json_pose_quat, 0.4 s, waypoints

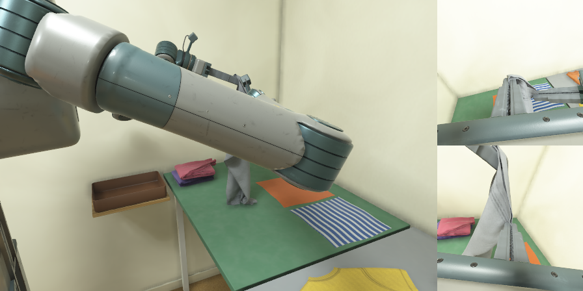R 698 35 1177, 61 73 -31, 79 -59 16, 3. L 680 121 1286, 88 -29 -38, -31 -95 1, 3. Base. Camera 62 -746 1414, 50 80 -33, 84 -54 -3
{"right": {"position": [0.698, 0.035, 1.177], "rotation": [0.204, -0.703, -0.403, -0.550], "gripper": 0.003}, "left": {"position": [0.680, 0.121, 1.286], "rotation": [0.090, 0.820, -0.127, 0.550], "gripper": 0.003}, "base": [0.000, 0.000, 0.000]}

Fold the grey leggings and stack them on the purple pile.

{"right": {"position": [0.707, 0.004, 1.204], "rotation": [0.101, -0.690, -0.508, -0.506], "gripper": 0.000}, "left": {"position": [0.671, 0.107, 1.297], "rotation": [0.091, 0.820, -0.128, 0.551], "gripper": 0.000}}
